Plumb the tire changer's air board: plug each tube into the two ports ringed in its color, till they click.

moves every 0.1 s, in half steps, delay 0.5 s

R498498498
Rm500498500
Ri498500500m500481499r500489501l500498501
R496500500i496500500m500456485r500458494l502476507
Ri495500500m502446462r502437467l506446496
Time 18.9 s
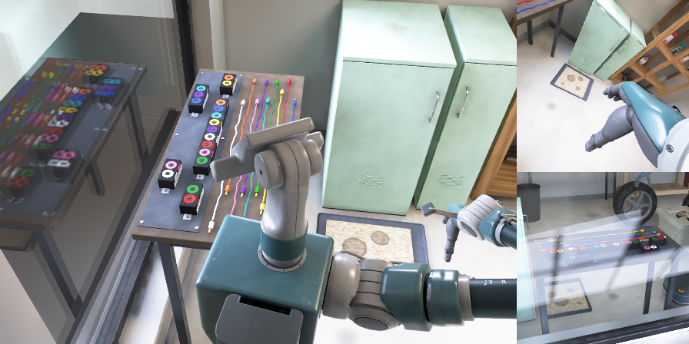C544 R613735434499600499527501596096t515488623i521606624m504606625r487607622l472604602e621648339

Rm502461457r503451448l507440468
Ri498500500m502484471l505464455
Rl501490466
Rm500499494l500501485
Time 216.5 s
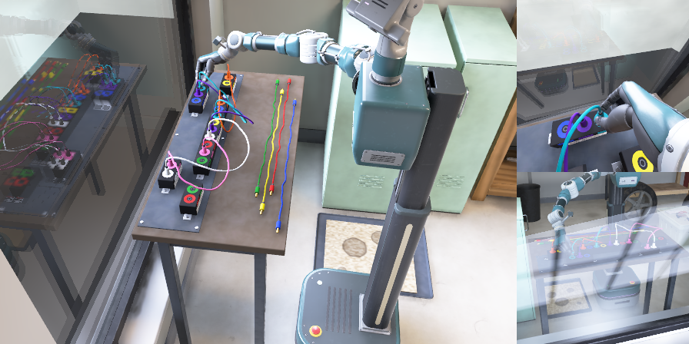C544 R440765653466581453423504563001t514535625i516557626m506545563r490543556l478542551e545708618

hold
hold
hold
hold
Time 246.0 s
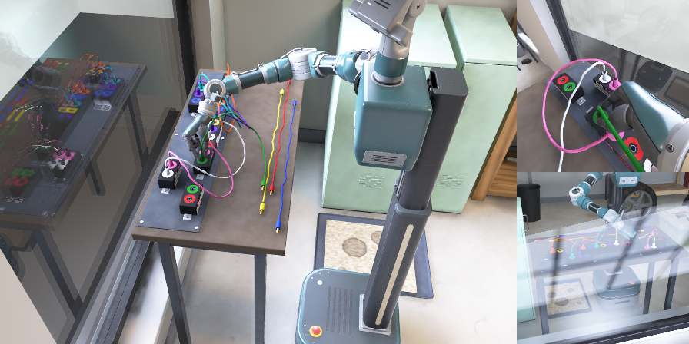C544 R451768547527579444406507465000t509536624i517555626m507545563r490543556l478542551e536718609

R502502500t506495500i498507500m499499506r500498506
R504500500t507495500i499508500l500499503
R506494497t505496500i499507500m500500502r500500502l500500502
R504486500t503497500i500503500m500500502r500500502
R501474506i500500501m500500502r500500502l500500502
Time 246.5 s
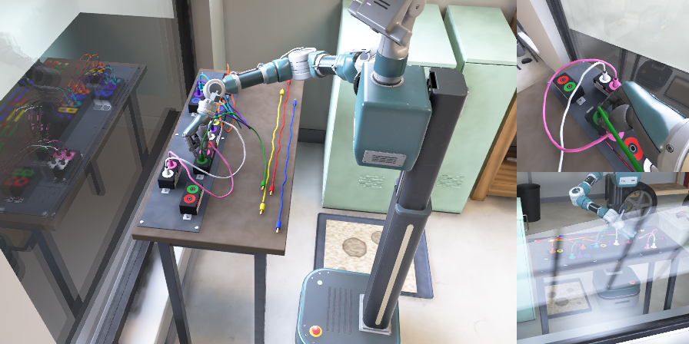C544 R451768546528579445407509465000t509535624i516556626m507545565r490543557l478542552e536718609

R493460515t500498500i500499500m500500502
R490448519500498500500t499499500m500500502r500499501
R493438513504490502500t498500500r500499501l501499501e484468504
R498428500511480505500t498501500e476460500
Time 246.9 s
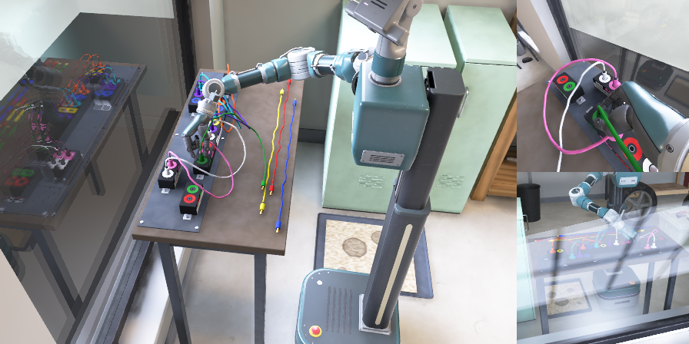C544 R450768547529579445407509465007t516531624i515563625m506544571r490541563l478540557e536718609

R499418492519462512500e463456492
R503414488526446518500e454454482
R513418485526438524500t500501500
R528430479525438526500
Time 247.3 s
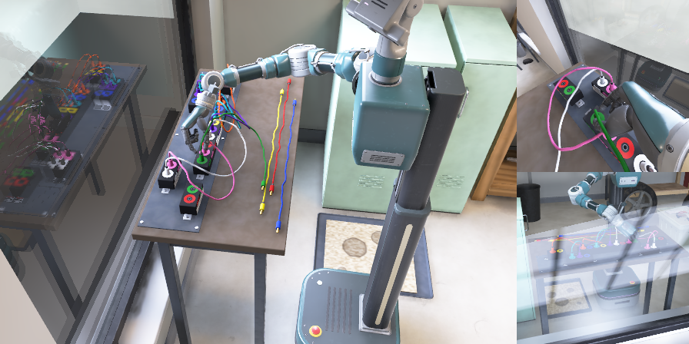C544 R449761550529578445407509464010t517529624i515563625m506543574r490541565l478540559e536715610

R548452473523438528500
R559472470521438530500
R567490469515438533500
R567496469511438533500
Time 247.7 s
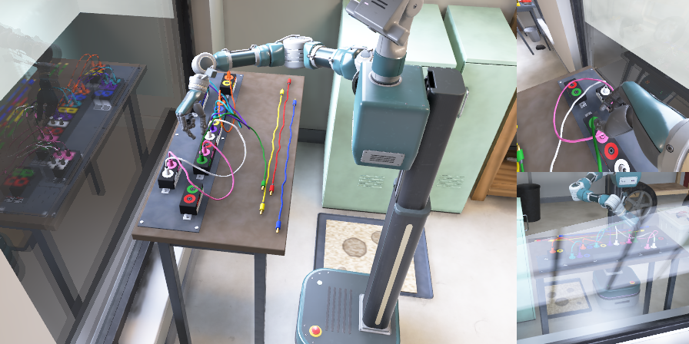C544 R449746550534586462417508444009t515529624i515564625m506543574r490540566l479539560e529706609

R567500469507436533500e522502516
R565500470505436534500
R566500472499436534500
R566500474495438535500
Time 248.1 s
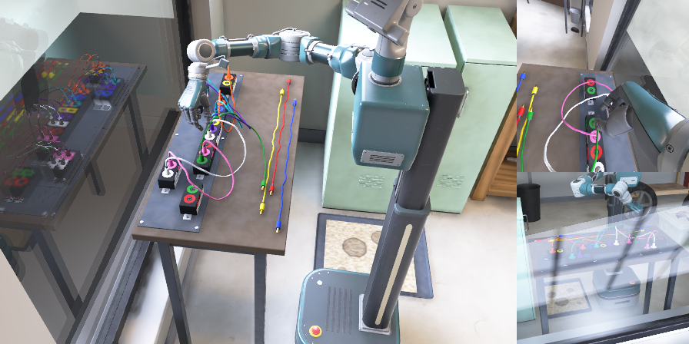C544 R457735547525596491448505415008t515530624i515564625m506543574r490540566l479539560e527701609

R566502476491438535500
R564502478489436533500
R564502478485436532500
R564502476483436530500e534514515
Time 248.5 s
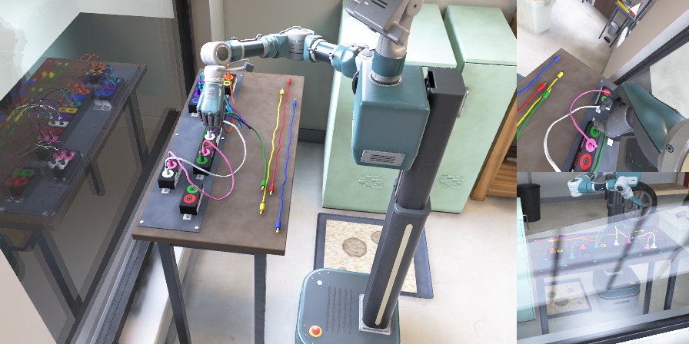C544 R469735542502600503489503401008t515530624i515564625m506543574r490540566l479539560e531701612

R564502478479436528500e533514513
R562506478476436524500e529518509
R556520480474436521500
R550538481472434519500
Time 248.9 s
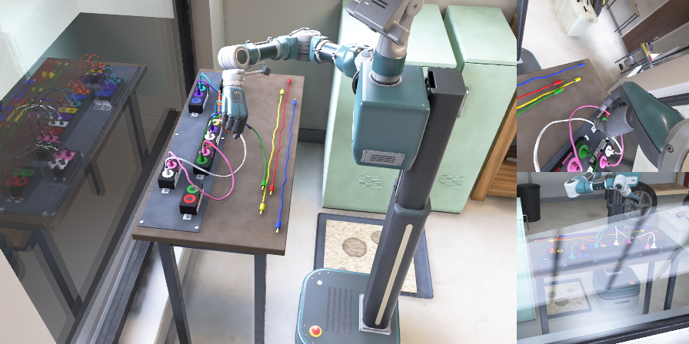C544 R481735537477597493532501405008t515530624i515564625m506543574r490540566l479539560e538704616

R535558489470434517500
R522574494467436513500
R510590497471442509500
R504598498475452506500
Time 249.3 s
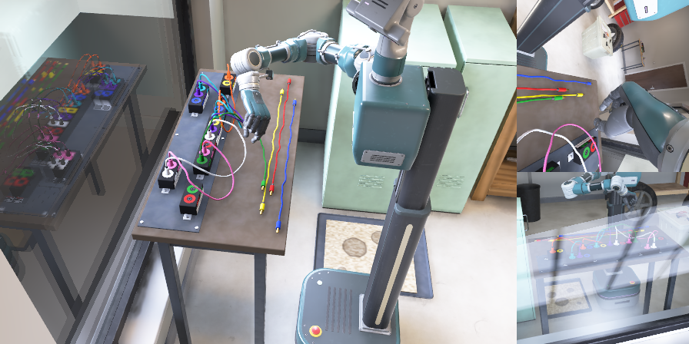C544 R494735532467588467570499429008t515530624i515564625m506543574r490540566l479539560e545708618

R500594498486470503500e489538471
R502586498e496526480
R502570498e501518488
R504552498
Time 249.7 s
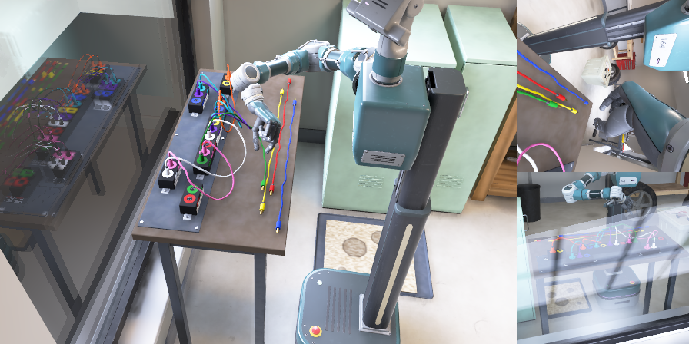C544 R502745528480574436594498467008t515530624i515564625m506543574r490540566l479539560e547717616

R500528498
R500510498
hold
R502498498
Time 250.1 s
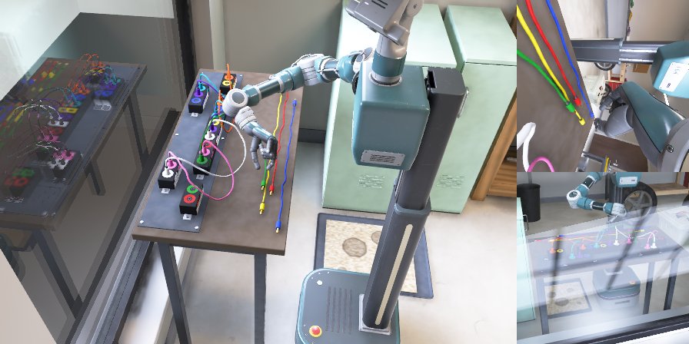C544 R502764528494565424599497490008t515530624i515564625m506543574r490540566l479539560e545726610

hold
hold
hold
R500498500
